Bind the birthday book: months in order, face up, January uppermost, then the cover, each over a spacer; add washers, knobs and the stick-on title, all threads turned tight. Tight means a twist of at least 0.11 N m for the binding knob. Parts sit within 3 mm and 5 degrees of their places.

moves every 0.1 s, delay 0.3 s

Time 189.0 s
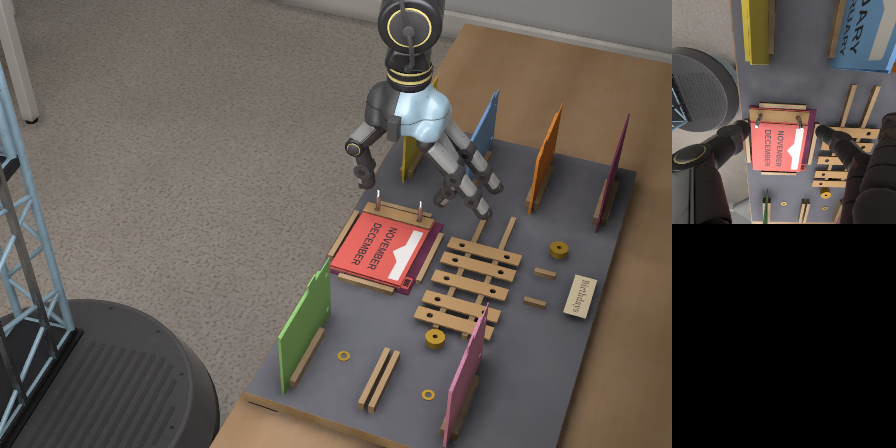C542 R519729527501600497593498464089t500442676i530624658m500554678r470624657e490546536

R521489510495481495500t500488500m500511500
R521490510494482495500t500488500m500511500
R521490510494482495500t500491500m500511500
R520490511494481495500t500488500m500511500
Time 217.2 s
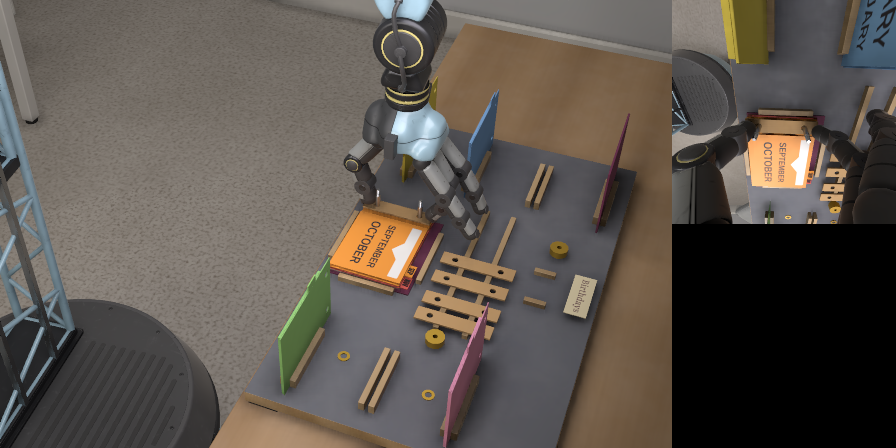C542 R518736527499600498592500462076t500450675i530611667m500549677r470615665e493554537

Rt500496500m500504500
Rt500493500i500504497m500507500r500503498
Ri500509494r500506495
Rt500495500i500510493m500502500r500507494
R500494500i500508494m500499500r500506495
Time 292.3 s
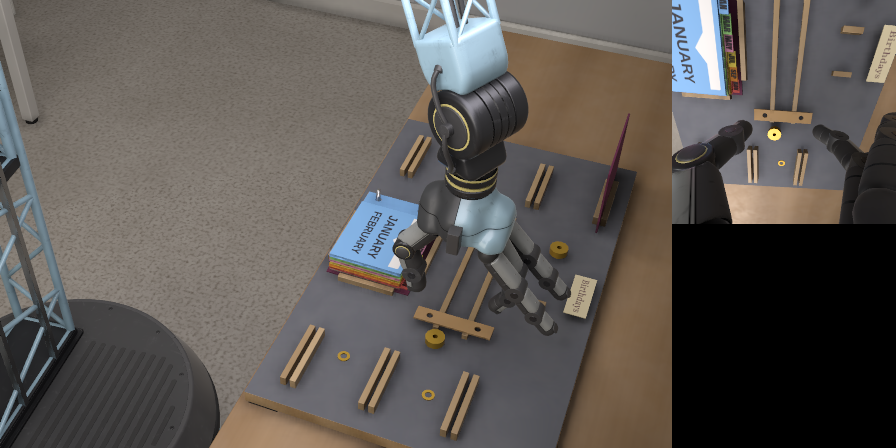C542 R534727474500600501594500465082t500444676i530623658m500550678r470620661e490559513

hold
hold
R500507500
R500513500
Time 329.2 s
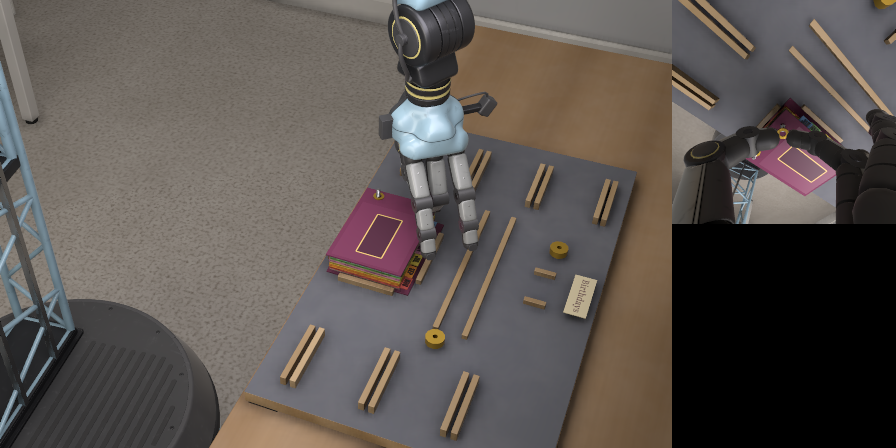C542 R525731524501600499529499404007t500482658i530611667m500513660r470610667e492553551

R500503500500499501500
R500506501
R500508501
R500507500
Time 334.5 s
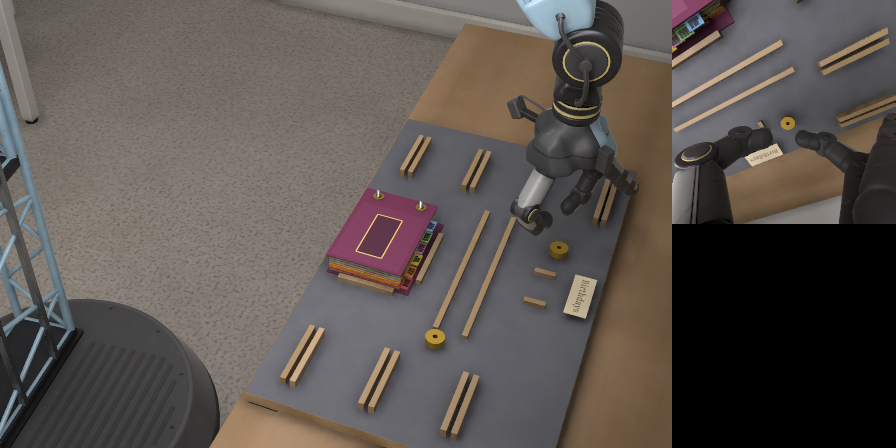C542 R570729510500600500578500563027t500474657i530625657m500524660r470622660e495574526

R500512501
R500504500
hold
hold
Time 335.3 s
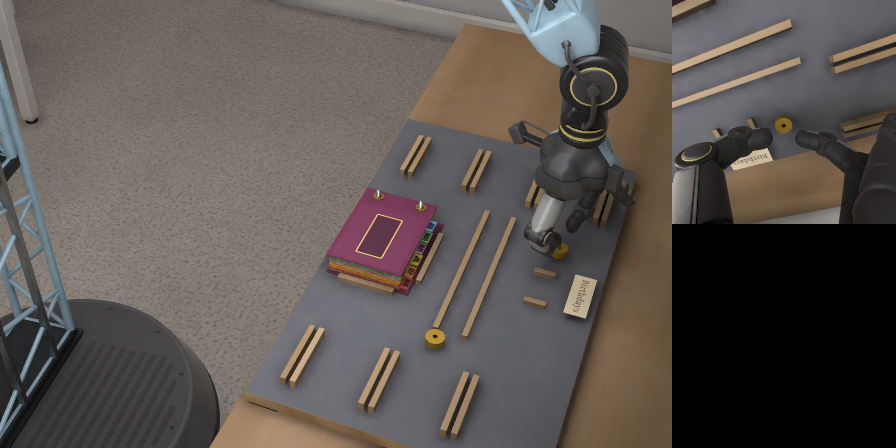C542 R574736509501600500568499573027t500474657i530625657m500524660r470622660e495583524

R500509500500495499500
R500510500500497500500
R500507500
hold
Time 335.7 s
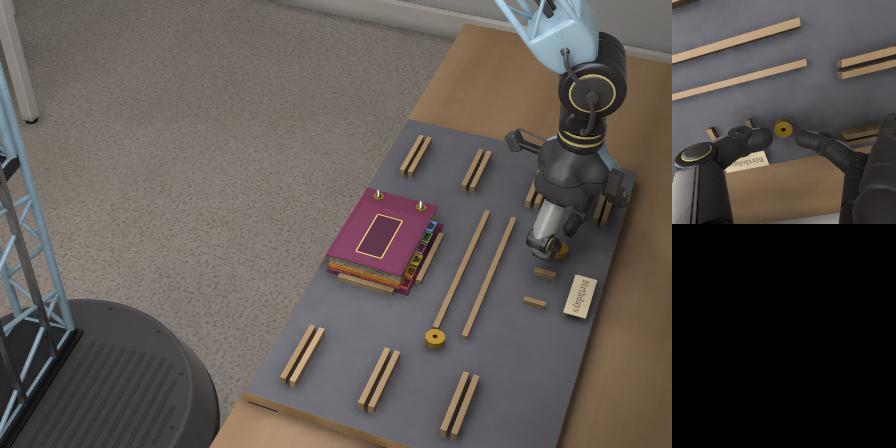C542 R574739509501600500561499579027t500474657i530625657m500524660r470622660e494586524

R500499500
Rt500505501m500496500r500503497
Rt500506501m500495500
Rt500506500m500495500
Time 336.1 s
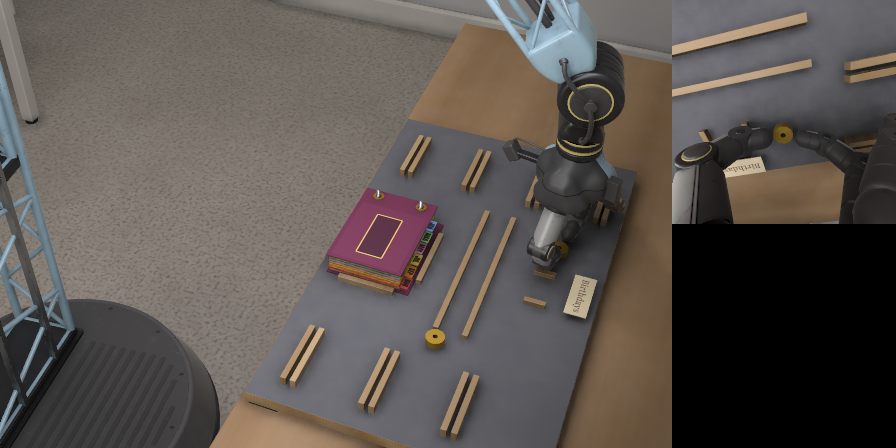C542 R574742509501600500559499581027t500474657i530625657m500524660r470622660e494589523

Rt500499500m500495500
Rt500499499m500498499
Rt500500499i500497503m500497498r500501499
Rt500503498i500495504m500497498r500499501
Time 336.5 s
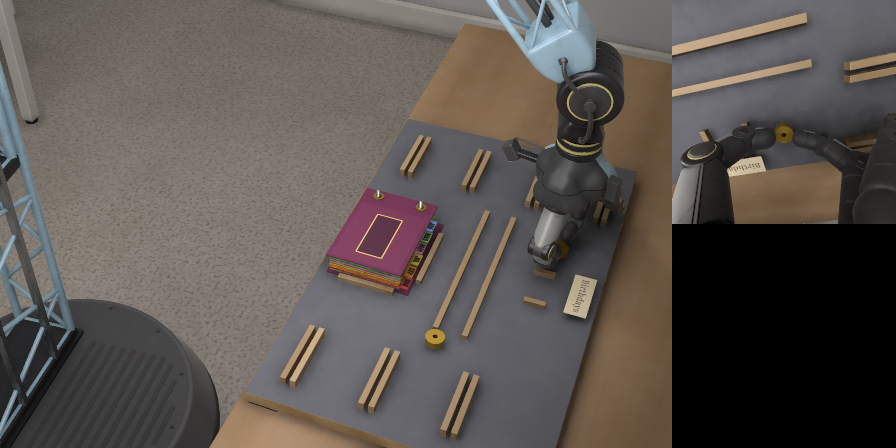C542 R573742509501600500559499581019t500478658i530625657m500521661r470621660e494589523

Rt500503499i500494505r500498502
Ri500495504r500498501
Ri500494504r500498501
Ri500495504r500498501
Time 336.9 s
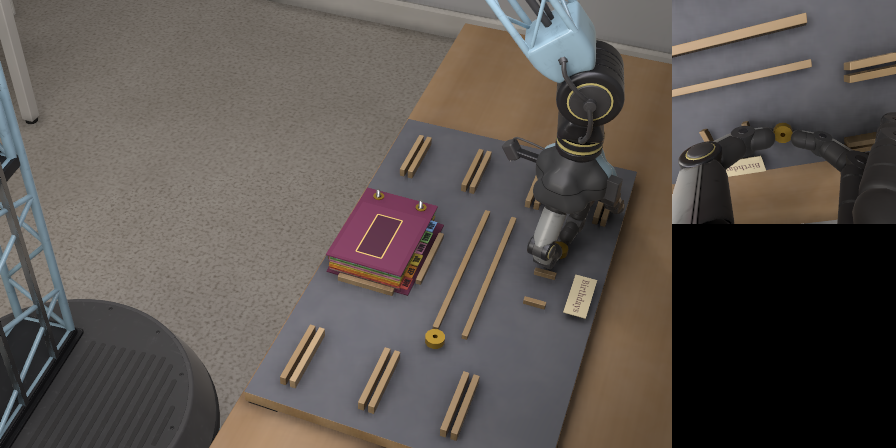C542 R573742509501600500559499581018t500477658i530622660m500519660r470619662e494589523

R500499500i500495503r500494504
R500493500i500496503
R498487501
R489484503500497500500
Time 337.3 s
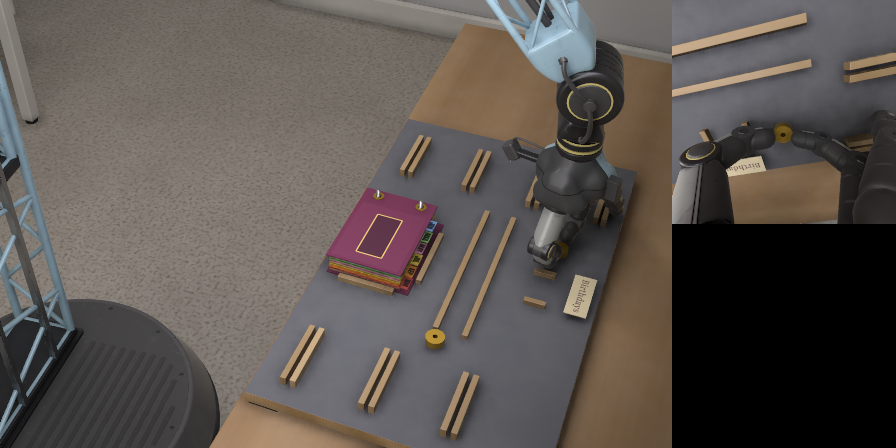C542 R573742509501600500559499581018t500477658i530615665m500519660r470617663e494589523

R478485507500494500500
R467486511500491500500
R459487514500489500500
R453487516500487501500
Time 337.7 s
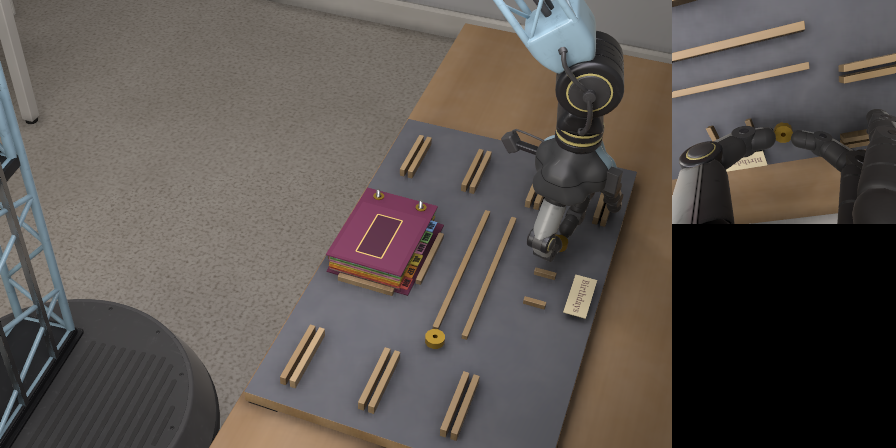C542 R573739510501600500559499581018t500477658i530611668m500519660r470612667e494583523

R450487517500487501500
R449487518500487501500
R449487518500487501500
R450488518500486501500
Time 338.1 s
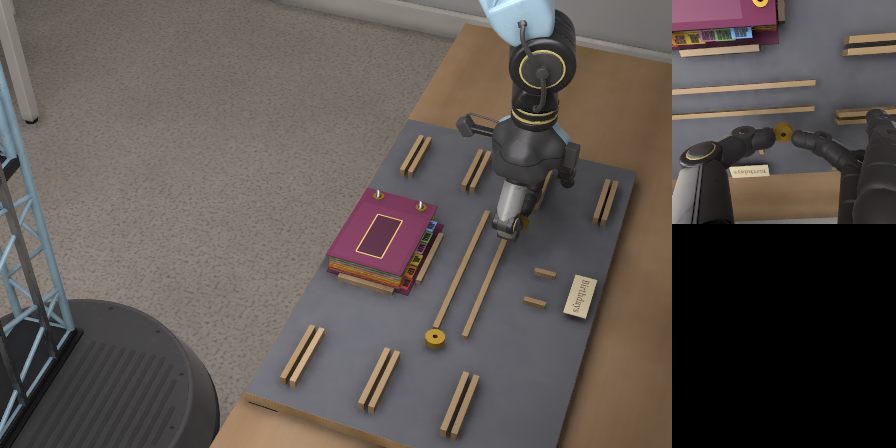C542 R557733515502600500545499589018t500477658i530611668m500519660r470612667e493566523

R450489517500486501500
R450491517500486501500
R451493517500487501500
R456497516500489501500
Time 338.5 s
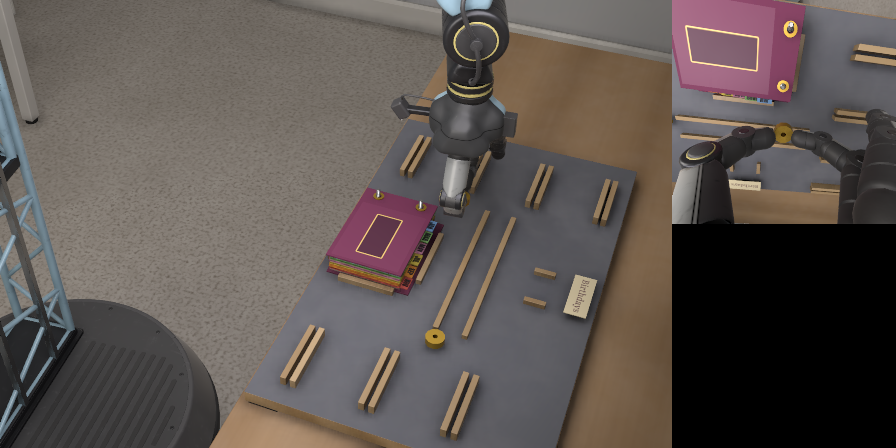C542 R536727522502600500528499596018t500477658i530611668m500519660r470612667e491551525

R463501513500491501500
R476507508500493501500
R487511505
R495509502
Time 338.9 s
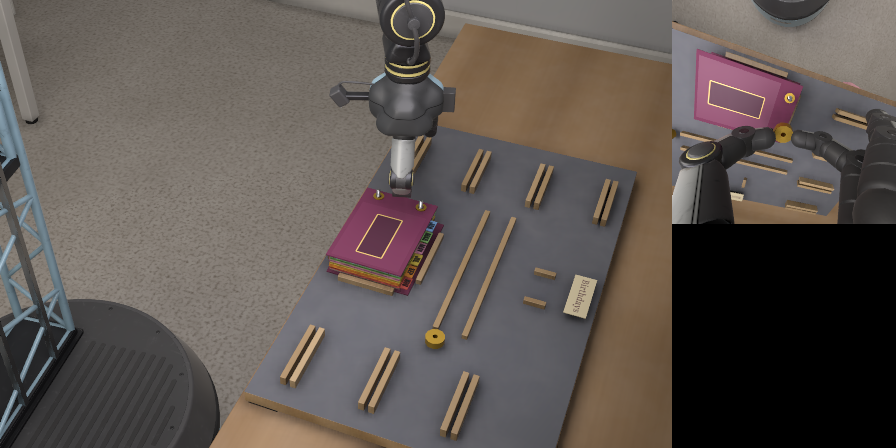C542 R516725529502600500510500600018t500477658i530611668m500519660r470612667e489543528

hold
hold
hold
hold
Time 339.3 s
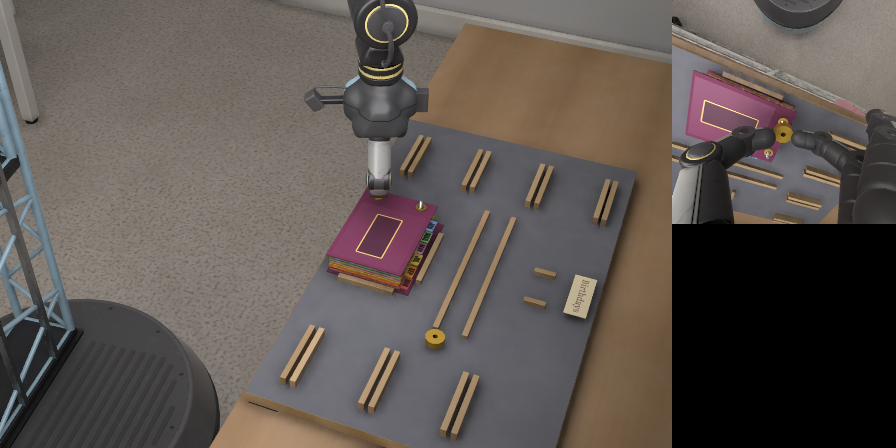C542 R510728531501600500504500600018t500477658i530611668m500519660r470612667e489544531

R499501500
R499503500
R499503499501500500500
hold
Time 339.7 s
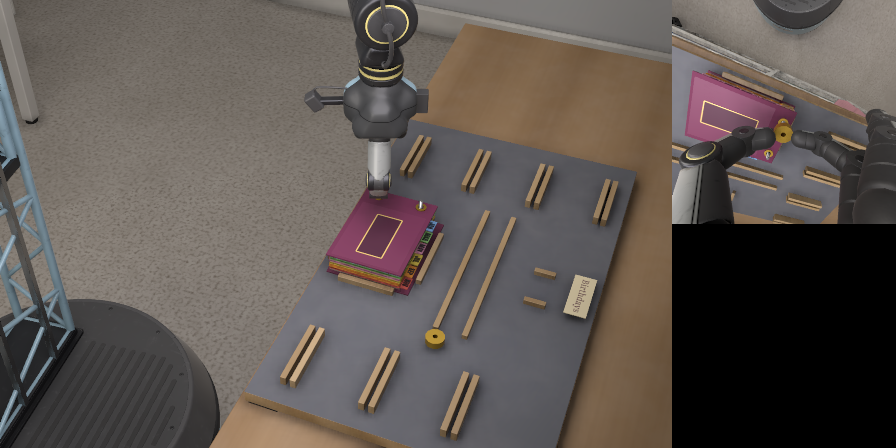C542 R510728531501600500504500600018t500477658i530611668m500519660r470612667e489544531

hold
hold
R500501501
R500503501
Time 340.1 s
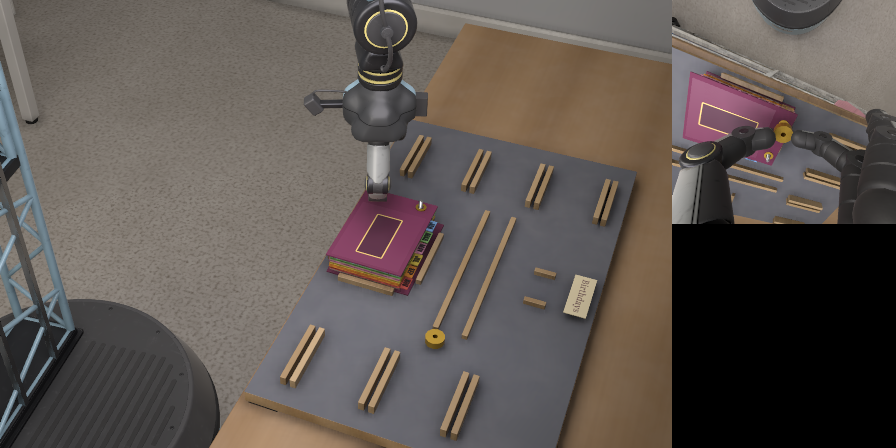C542 R509729531501600501504499600018t500477658i530611668m500519660r470612667e490545529

R500504500
R500504500
R500504500
R500504500
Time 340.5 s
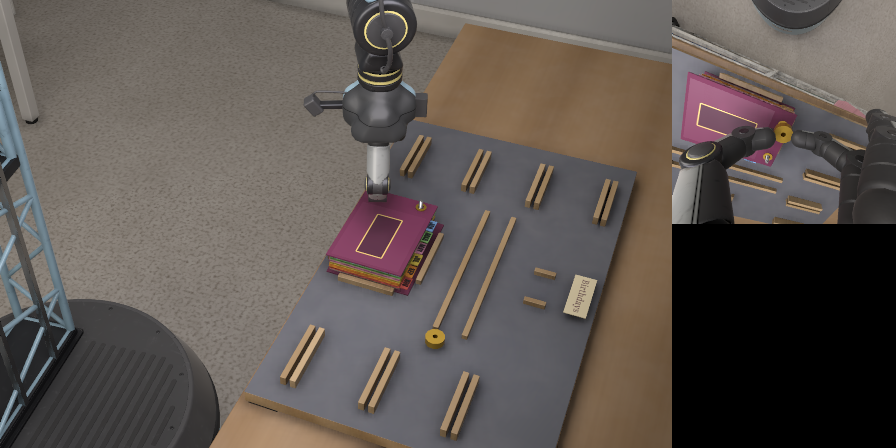C542 R509730531501600501504499600018t500477658i530611668m500519660r470612667e490546529

R500503500
hold
hold
R500501500500515500500
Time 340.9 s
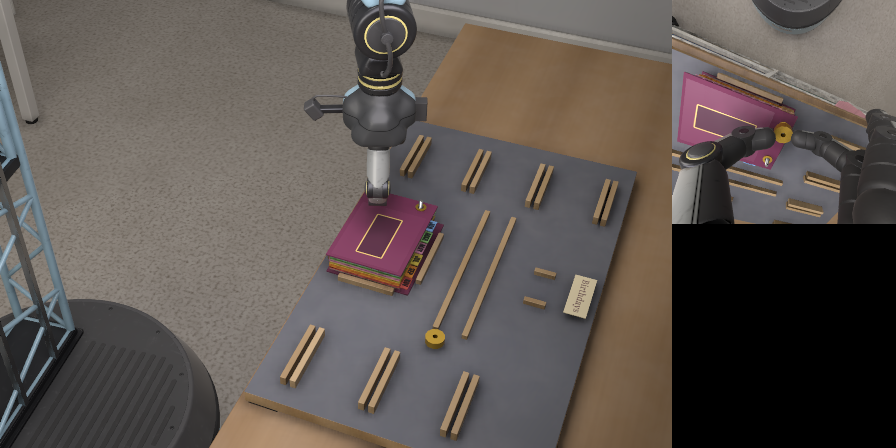C542 R509731531501600501504499600018t500478658i530611668m500519660r470612667e490547529

R500501500500531501500
R501501500500544501500
R501501500500551500500
R501501500500555500500
R501501500501556500500
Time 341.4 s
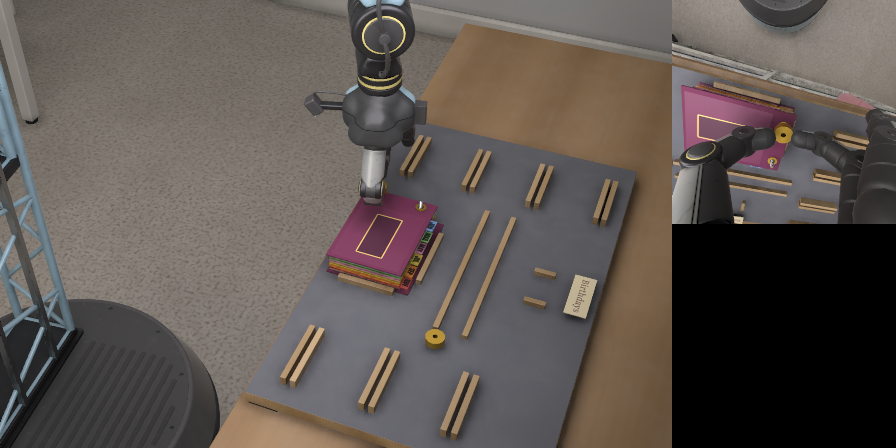C542 R509731531501600501523499597018t500478658i530611668m500519660r470612667e490548530

R501500500501556500500
R501500499500556500500
R501500499500555501500
R500500500501554500500e501501511
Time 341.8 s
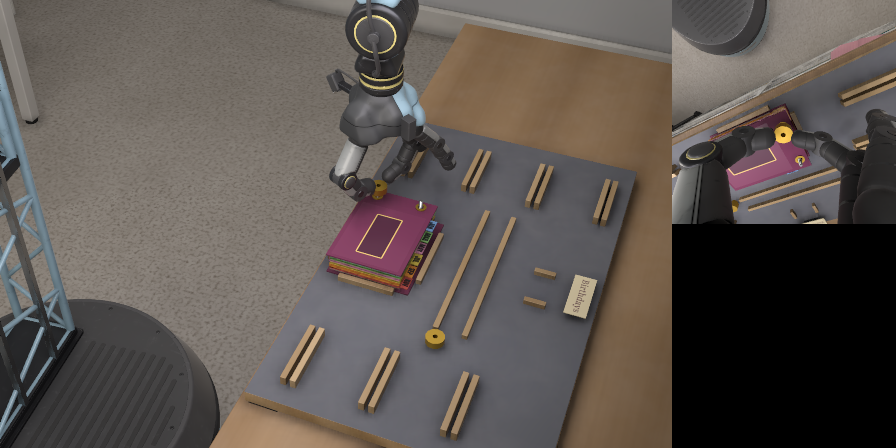C542 R510731531501600501582499557018t500477658i530611668m500519660r470612667e491548532

R500500500501555500500m500498500r500499501e501501511
R500500499500560500500t500503498
R500500500500560500500
R500500500500555500500
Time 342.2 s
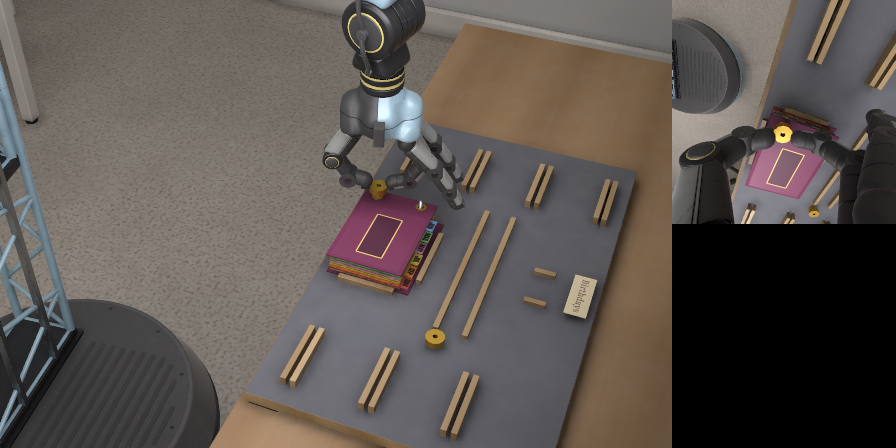C542 R510731531500600501599500486017t500478658i530611668m500518660r470612667e491548535

R500500500501554501500t500502499
R500500500501554501500
R500500500500553500500
R500500500500552500500
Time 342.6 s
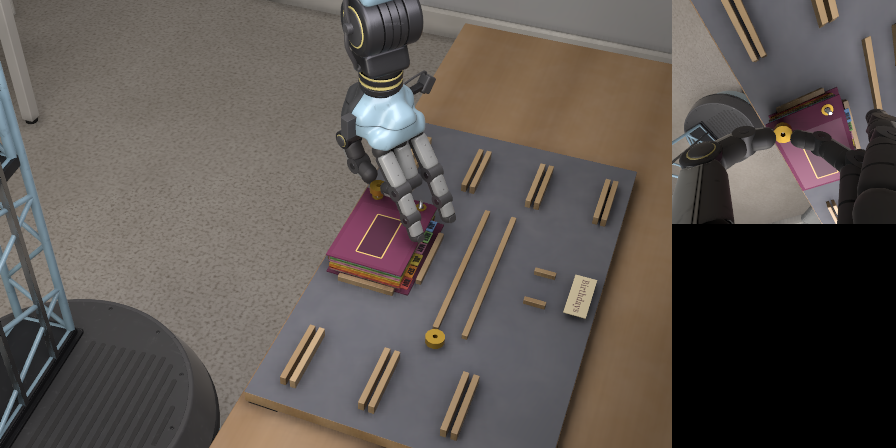C542 R509731530501600501557500418017t500478658i530611668m500518660r470611668e491548541

R499500500500550501500
R500500500500547501500
R500500501500546500500
R499500500500545500500t500502499m500497499
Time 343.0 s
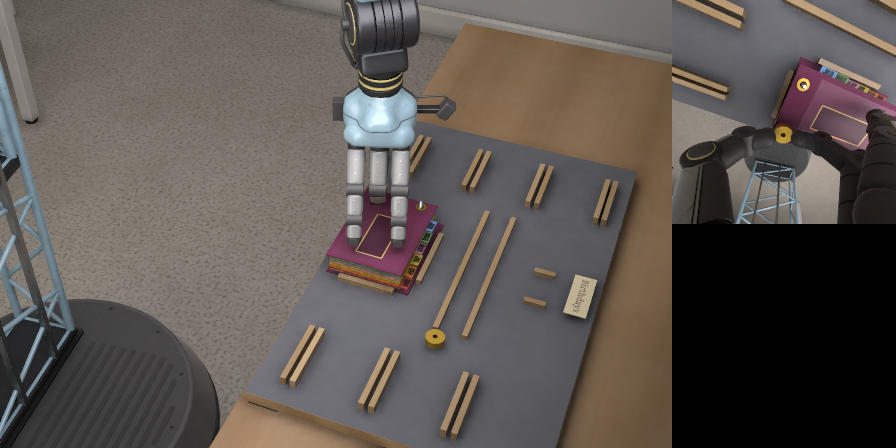C542 R509731530501600501485501401017t500478658i530611668m500518660r470611668e491549551

R499500500501545500500e499504516
R499500501500545501500
R500500501500544501500
R500500501500544501500
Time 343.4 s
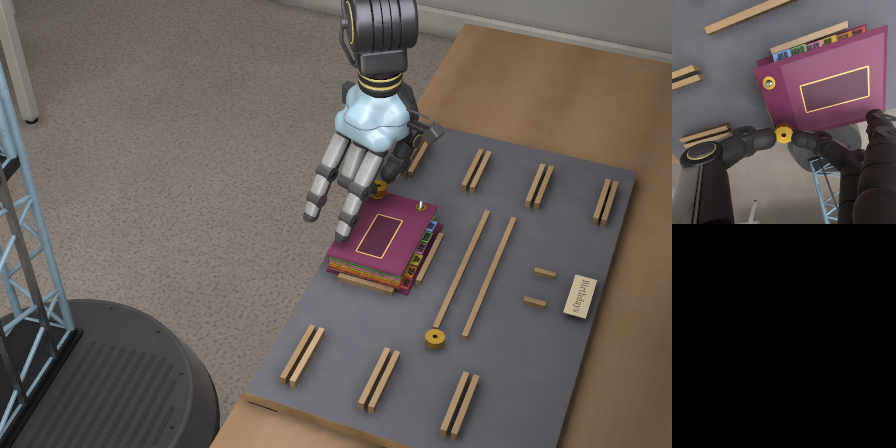C542 R509731530501600501433501426017t500478658i530611668m500519661r470611668e491551559

R500500501500544500500
R500500501500544500500e499503508
R500500501501543500500
R500500501501543501500e499502509
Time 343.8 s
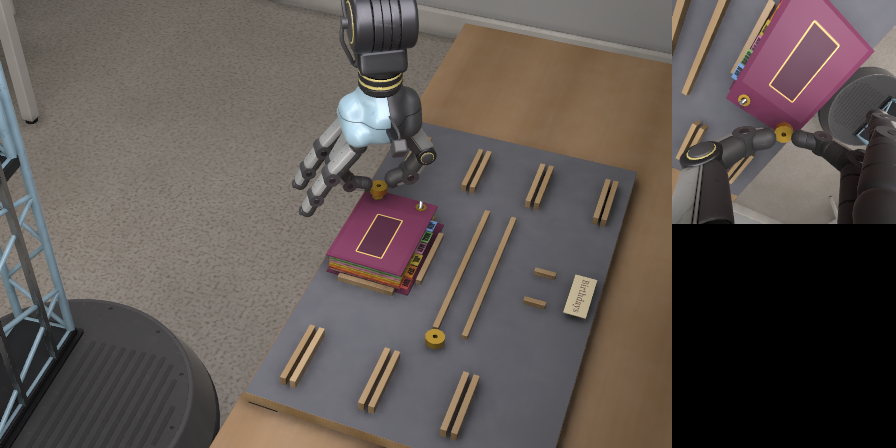C542 R509731530500600501401501487018t500478658i530611668m500519661r470611668e491553565

R501500501500542501500t500501499m500498499
R501500501500540501500t500500499m500501500
R500500501500530500500t500499500
R499500499500515500500
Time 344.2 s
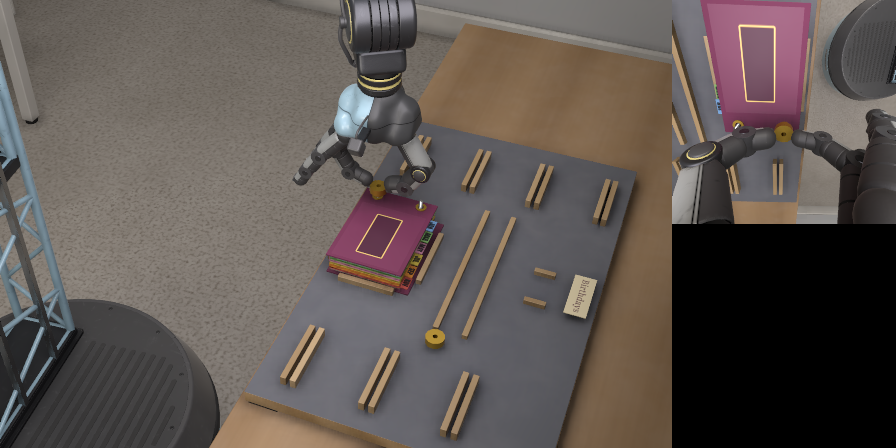C542 R509731530501600501408500540018t500478658i530611668m500519661r470611668e490554567

Rt500499500m500502500
Rt500498500i500501499m500503500r500501499
Ri500507495r500507495
R500500500500496500500i500510492r500510492
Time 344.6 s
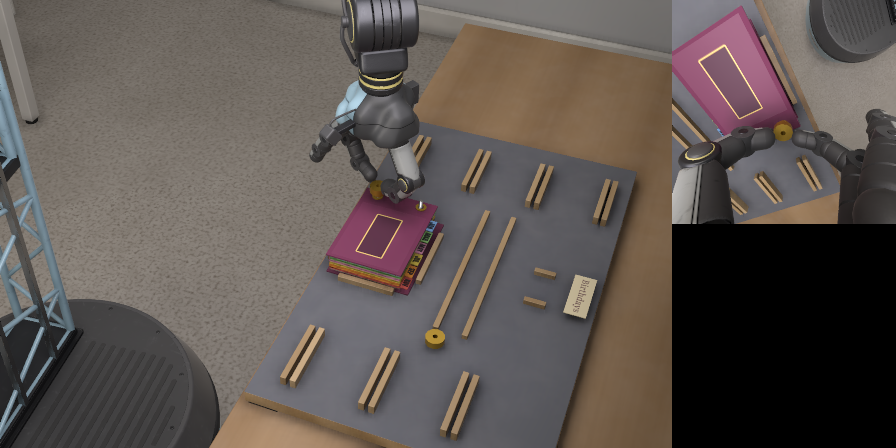C542 R509731531501600501438500579019t500477658i530611668m500520661r470611668e490554569

R500500500500483500500i500510492m500501499r500510492e500500500
R500500500500468500500i500507494m500500499r500507494
R500500499500459499500i500505496r500505496e500497497
R500499499500457499500
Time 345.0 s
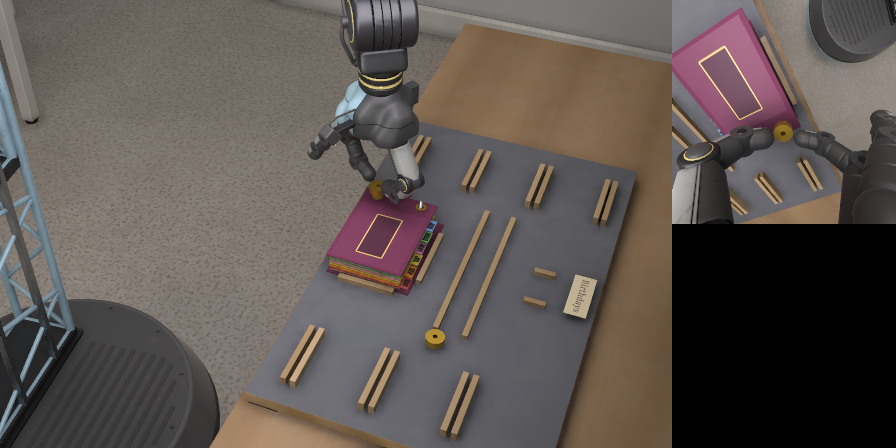C542 R509731531500600501438500579023t500476658i530615665m500522661r470615665e490554569

R499499499500457499500
R500500500500456500500
R500500499499456500500e501498493
R500500499499457499500e501498493
